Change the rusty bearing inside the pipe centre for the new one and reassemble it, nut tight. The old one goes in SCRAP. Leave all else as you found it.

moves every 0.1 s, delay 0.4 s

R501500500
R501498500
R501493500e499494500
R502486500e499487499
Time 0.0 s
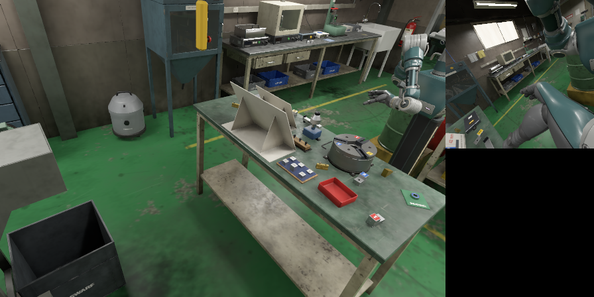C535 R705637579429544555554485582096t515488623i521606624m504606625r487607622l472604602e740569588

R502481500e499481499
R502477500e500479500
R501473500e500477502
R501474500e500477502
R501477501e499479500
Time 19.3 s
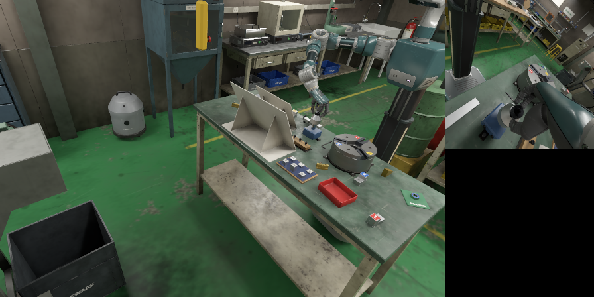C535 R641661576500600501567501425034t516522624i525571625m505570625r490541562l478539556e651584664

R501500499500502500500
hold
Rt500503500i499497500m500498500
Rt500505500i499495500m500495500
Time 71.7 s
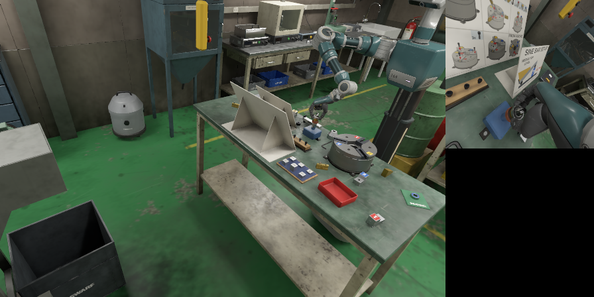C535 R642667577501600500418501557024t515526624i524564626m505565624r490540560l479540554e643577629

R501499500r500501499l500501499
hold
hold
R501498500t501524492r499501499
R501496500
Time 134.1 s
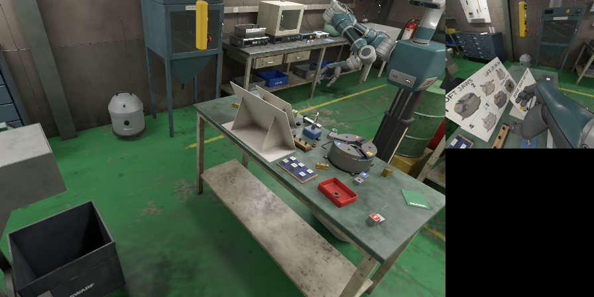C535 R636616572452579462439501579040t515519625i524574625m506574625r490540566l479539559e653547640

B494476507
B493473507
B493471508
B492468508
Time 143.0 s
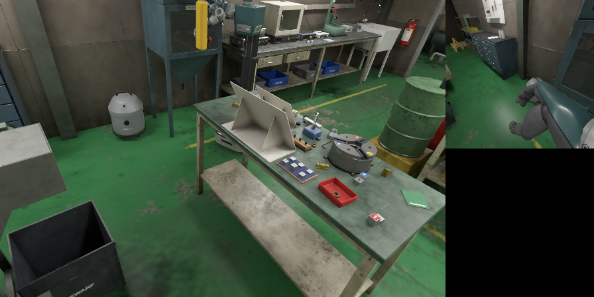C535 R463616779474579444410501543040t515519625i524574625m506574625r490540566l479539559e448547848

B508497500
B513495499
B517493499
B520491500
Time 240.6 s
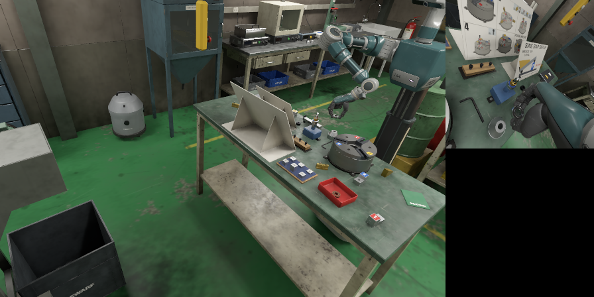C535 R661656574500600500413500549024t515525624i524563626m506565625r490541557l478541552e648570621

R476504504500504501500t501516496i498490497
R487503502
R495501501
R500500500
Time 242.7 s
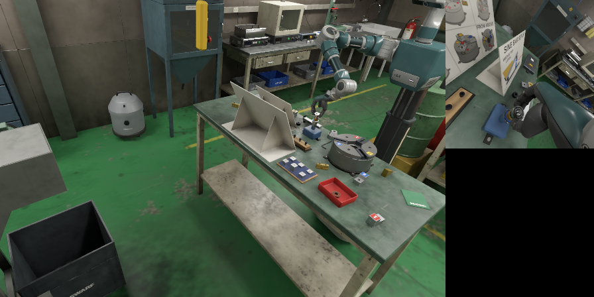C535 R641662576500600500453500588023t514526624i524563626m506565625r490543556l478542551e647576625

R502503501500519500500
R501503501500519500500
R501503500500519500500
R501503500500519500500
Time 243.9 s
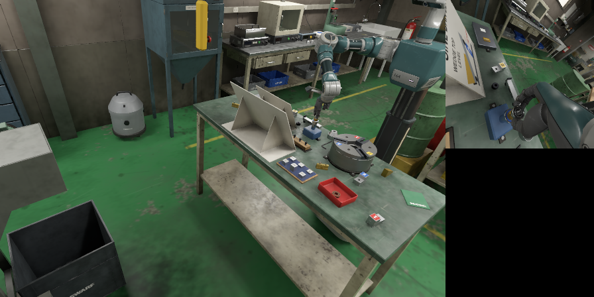C535 R641664577500600500530500595023t514526624i525563626m506565625r490543556l478542551e647582623

R502507500500481500500t506532488
R501508500500476500500
R500509500499475500500
R500509500499475500500
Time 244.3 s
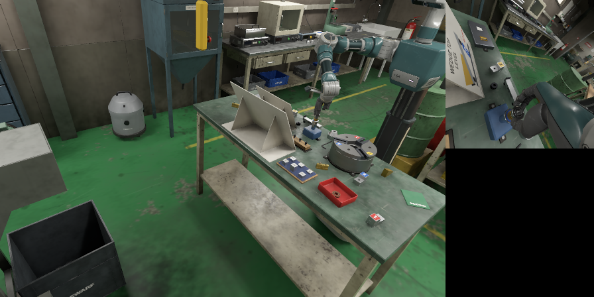C535 R641664577500600501526499597023t515526624i524563626m506564624r490543556l478542551e647582623

R501508500500476500500
R501508499500476500500
R501507499500475500500t502532487m500488495
R501506499500475500500
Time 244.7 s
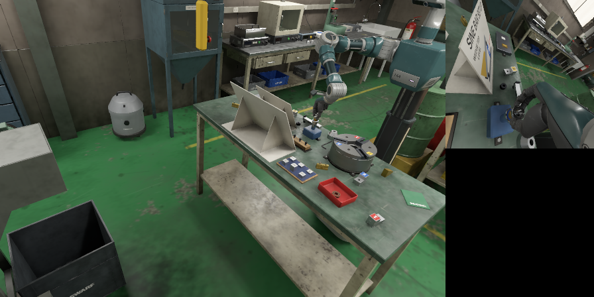C535 R642666577500600500491500600023t517526624i523563626m506564624r490543556l478542551e647581622

R501505499500477500500
R501505500500485500500
hold
Rt501531488
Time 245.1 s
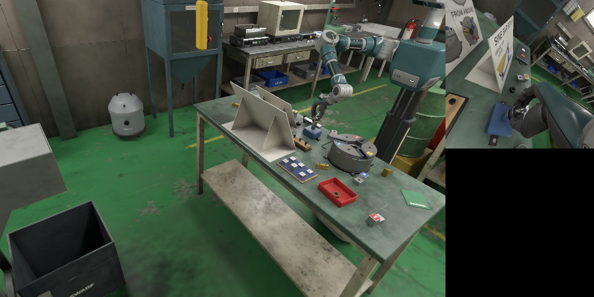C535 R641667577500600500458500591023t517526624i523563626m506564624r490543556l478542551e647579623

hold
hold
hold
R501503500t500521493i499488496m500492497
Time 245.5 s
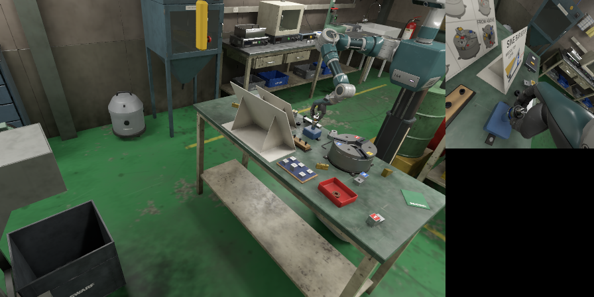C535 R641668577499600500447499585023t517526624i523563626m506564624r490543556l478542551e647578624

R501502500t500505499i500497499m500498499
R501501500t500499500i500501500m500501500
Rt500499500i499502500m500501500
R502500500t500499500i499502500m500502500
R502497500500499500500t500499500i499503500m500502500
R502487500t500495500i500508500m500507501r500499502l500499501e501489501
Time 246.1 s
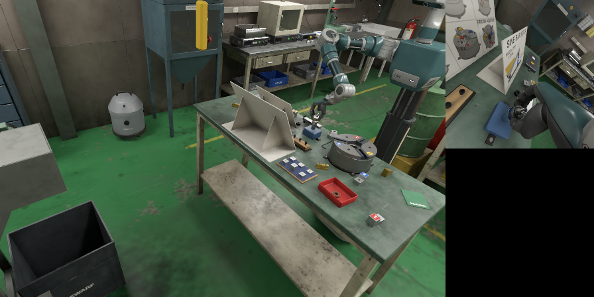C535 R641668577500600500447500585025t516524624i524564626m505565624r490543556l478542551e647578624

R503477499t499489500i500513500m501513501r500498506l500500503e501485505
R507472499498499502500t499486500i500516500m501517501r500499505l500499504e502483508
R514475500496498505500t499486500i500516500m501517500r500499503
R530497501493496510500m500509500r500500502l501498505
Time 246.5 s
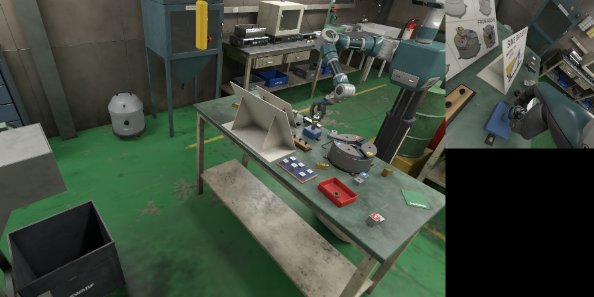C535 R641666577500600500447500585032t516522624i523569626m505569624r490542556l478542551e647576624

R544521502490494515500m500504500r500500502l501498503
R551534502488493518500r500500502l501499503
R551535502487492518500r500500502
R548533502488493516500r500500502
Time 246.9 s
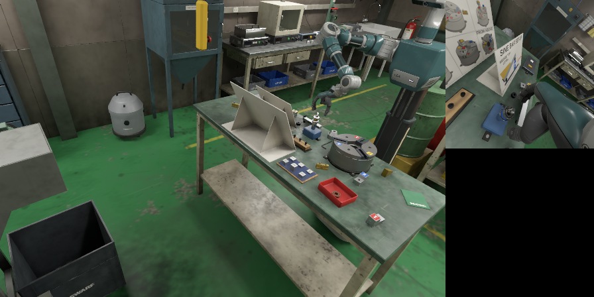C535 R647658577492599494444501583068t515506624i523588626m506589625r490541562l478540556e647571627

R543529502489494514500r500500502l500500501
R533522501491496510500
R523515500494497507500
R512508500497499504500
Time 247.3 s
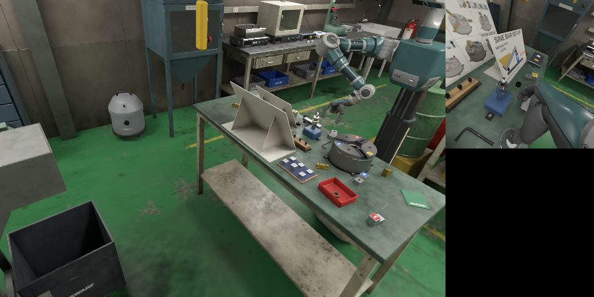C535 R667672578470592474435500576070t515504624i523589626m506589625r490541564l479539559e648587614

hold
R501500500
R501500500
hold
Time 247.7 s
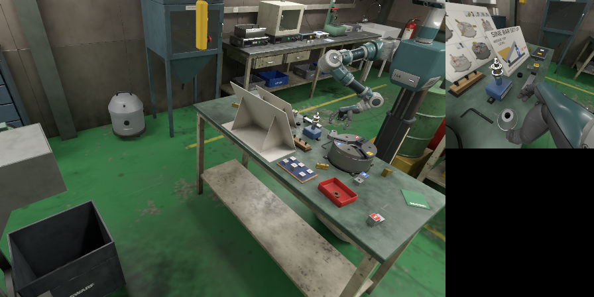C535 R677679578461585464431500573070t515504624i523589626m506589625r490540566l479539560e651601604

hold
R498511497
R495522494
R493526492
R493524492
R494520493
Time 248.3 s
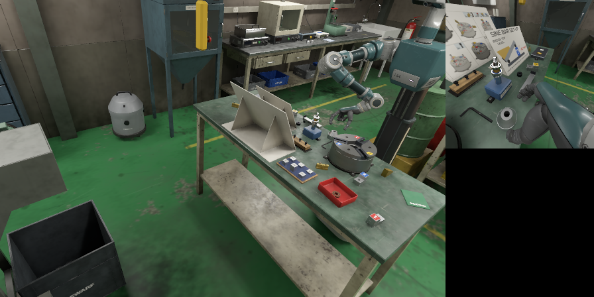C535 R677680578461585464432500573070t515504624i523589626m506589625r490540566l479539560e652602604

R495515494
R497508496
R500503498
hold
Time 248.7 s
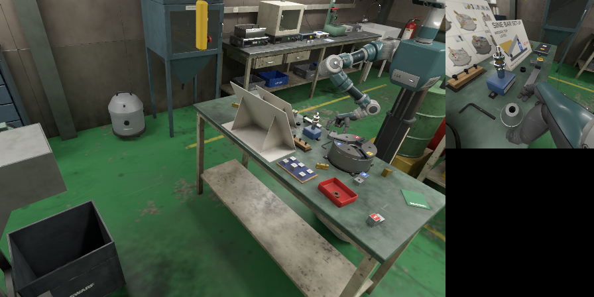C535 R673691574461585464432500573070t515504624i523589626m506589625r490540566l479539560e653607603

hold
hold
Rt500506500i500496500m500495500
hold
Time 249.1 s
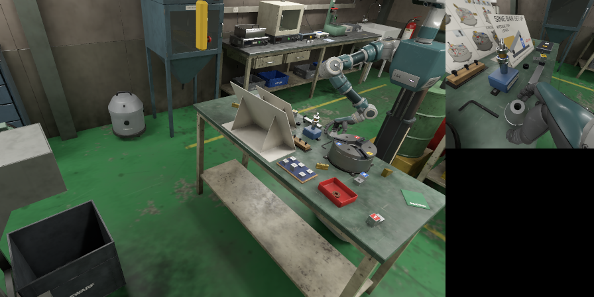C535 R672694573461585464432500573071t515504624i523589626m506589625r490540566l479539560e654608603

Rt500506500i500496500m500495500
Rt500505500i500496500m500495500
Rt500505500i500496500m500495500
Rt500504500i500496500m500495500
Rt500499500i500496500m500495500
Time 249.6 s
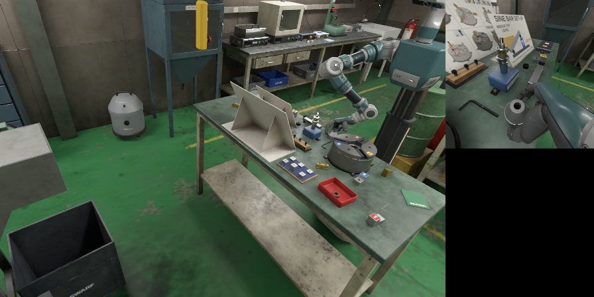C535 R672694573461585464432500573061t515509624i523585626m506585625r490540566l479539560e654608603

Ri500495500m500495500
Ri500495500m499500500
Rt500501500i501500500m500499500
Rt501513499i500496499m500495499r500500499l500500499
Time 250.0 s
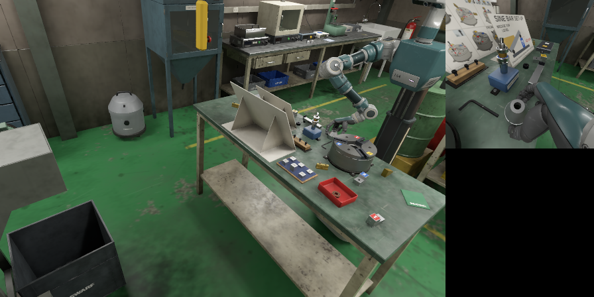C535 R672694573461585464432500573053t515512624i523580626m506579625r490540566l479539560e654608603

Rt501524497i499491498m500489497r500500497l500500497
Rt502530494i498486497m499486496l501500497
Rr500500497
R501498499t502530494i499485498m500484496r500500497l501501497
R501496499
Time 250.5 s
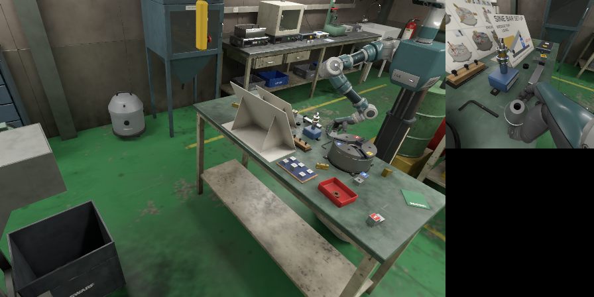C535 R672694573461585464432500573050t515513624i524578625m506578625r490540565l479539559e654608603

R501489499r500500497l500500498
R501479500t503530493l500500498
R497468500r499501497l500500498
R491456501500502501500
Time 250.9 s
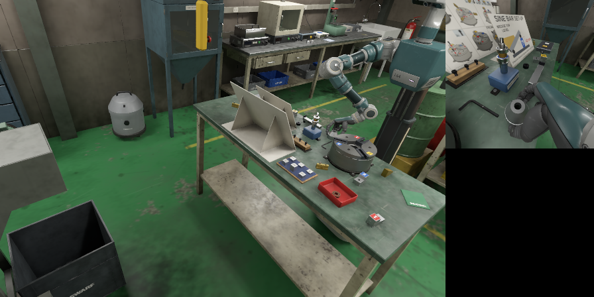C535 R672694573462585464432500573048t515514624i524577625m506577625r491540561l479540555e653607603

R483449502500505501500l500501498
R477447503500506500500
R473448504500506500500r500501499l500501499
R471448504500507500500
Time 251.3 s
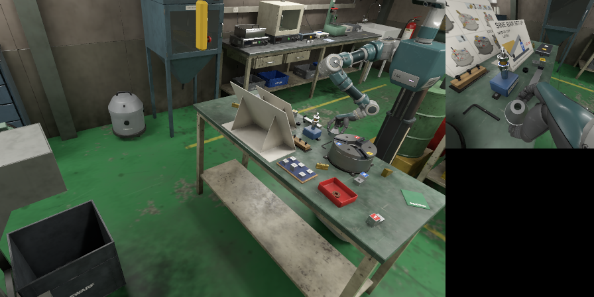C535 R671684573461585464432500573048t514514624i524577626m506577625r490541558l479540553e651598605

R468456504500508501500
R464470504500509501500
R466487504500508500500e503484520
R474500503500506500500
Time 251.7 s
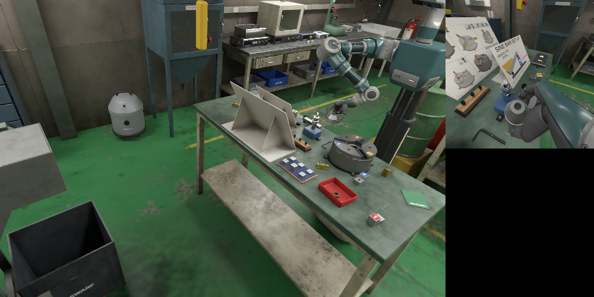C535 R660662575459585467438500579048t514514624i524577626m506577625r490542557l478541551e647579618

R485506502500503501500
R495504501
hold
Rt504530493i498485497r500501499l500501500
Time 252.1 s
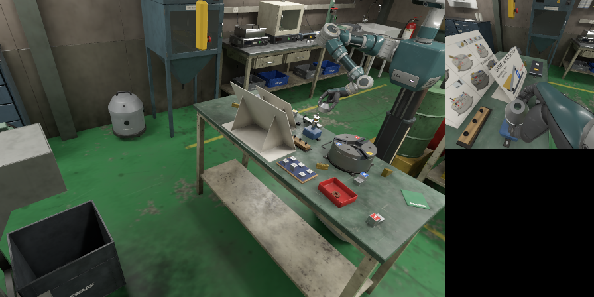C535 R645652577455585472448500585048t514514624i524577626m507577625r490542556l478541551e647571627

hold
R502500499
R502502499
R502505499t504531493
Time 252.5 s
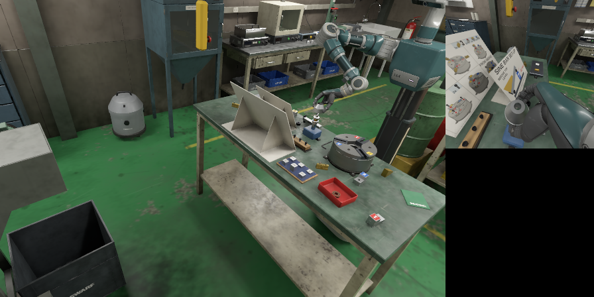C535 R642653577454585473449500586048t514514624i524577626m507577625r490542556l478541551e647572628

R502508500
R502512500
R502514500
R502515500
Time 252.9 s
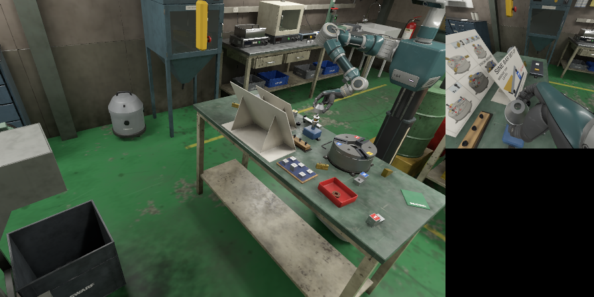C535 R642655577454585473449500586048t515514624i524577626m506577625r490543556l478542551e647573627

R501515500
R502513500
R502511500
R502511499
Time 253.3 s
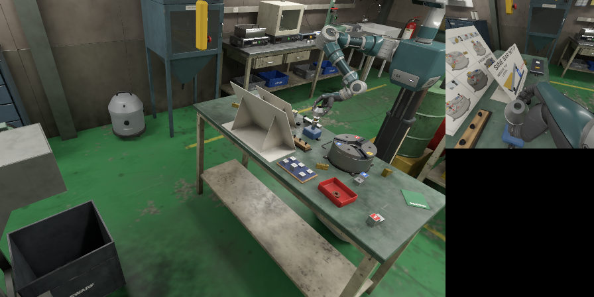C535 R643660577454585473449500586048t516514624i524577626m506577625r490543556l478542551e647577625

R502510499
R501507499500503500500
R501504498500507500500
R502503498500510500500
